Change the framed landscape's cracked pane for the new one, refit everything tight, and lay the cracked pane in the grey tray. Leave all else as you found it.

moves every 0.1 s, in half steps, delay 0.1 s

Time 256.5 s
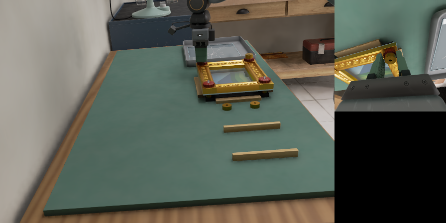C524 R525592555501600499512501599030e603521528

R500500500500450500500
R500502500500400500500
R500502500500382500500
R500500500500384500500
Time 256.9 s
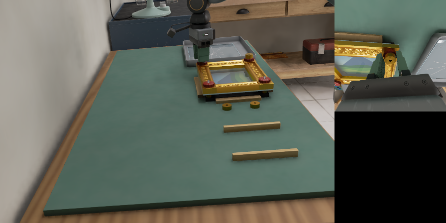C524 R525593555501600499453501588030e603521528

R500500500500384500500
R500500500500382500500
R500500500500382500500
R501500501500382500500
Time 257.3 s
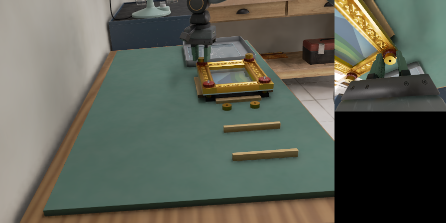C524 R525593555501600499402501520030e603521528

R501500501500382500500
R500500500500382500500
R500500500500380500500
R500500500500382500500
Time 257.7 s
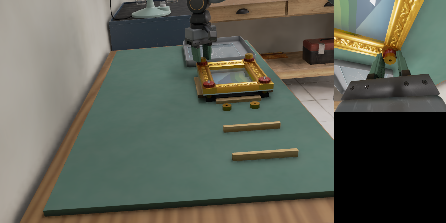C524 R525593555501600499424500435030e603521528

R500500500500382500500
R500500500500390500469
R500502500500434500500
R500500500500476500500
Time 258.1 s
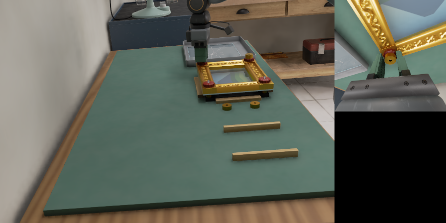C524 R525593555501600499487499401030e603521528

R500500500
hold
hold
R500500500500510500500
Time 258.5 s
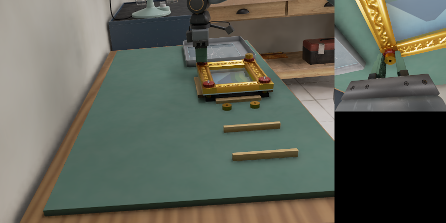C524 R525593555501600499489499401026e603521528

R500500500500550500500
R500500500500592500500
R500500500500612500500
R500500500500618500500
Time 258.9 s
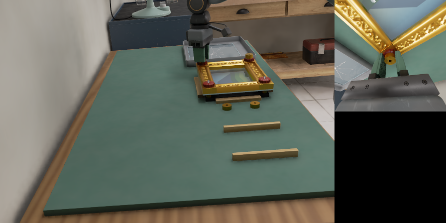C524 R525593555501600499436500423026e603521528

R500500500500618500500
R500500500500616500500
R500500500500616500500
R500500500500616500500
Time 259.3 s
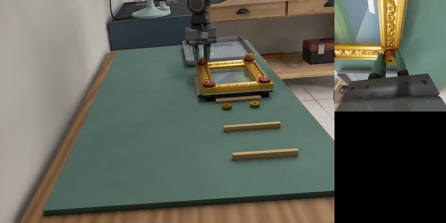C524 R526593555501600499400501501026e603521528

R500498500500616500500
R500498500500616500500
R500498500500616500500
R500498500500610500500
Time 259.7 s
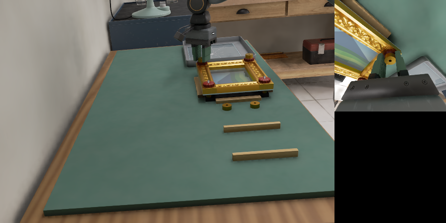C524 R526593555501600499436501577026e603521528

R500500500500572500500
R500500500500528500500
hold
hold
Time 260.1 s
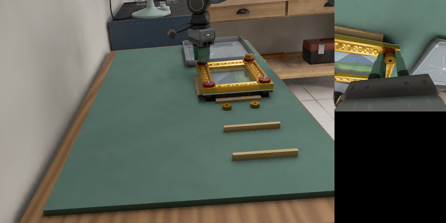C524 R525593555501600499464501593025e603521528

R500500500500502500518
hold
hold
hold
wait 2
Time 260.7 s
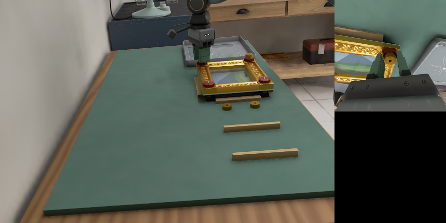C524 R525593555501600499464501593041e603521528

hold
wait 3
R500494500
R500486500500498500500
R500478494500496500500
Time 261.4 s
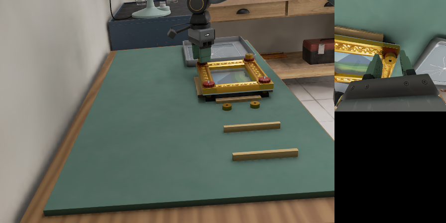C524 R525592555501600499464501593043e603520528

R502476482500492500504
R507480456500480500500
R511486434500468500500
R513494416500458500500
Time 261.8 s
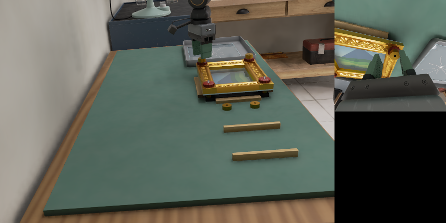C524 R526587548501600500454501589045e606516524

R514498404500454500500
R516500400500454500500
R517500399499452499500
R516498400499452499500
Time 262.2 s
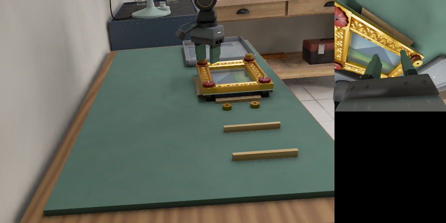C524 R530587527501600500426500567047e611510514

R514498402500452500500
R514500402499452501500
R516500400499452501500
R517500402499454499500
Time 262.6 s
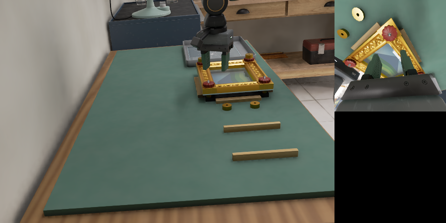C524 R533587505500600500407500536047e614508506

R514504404499456499500
R510516418500462500500
R509532441500472500500
R505548466500484500500
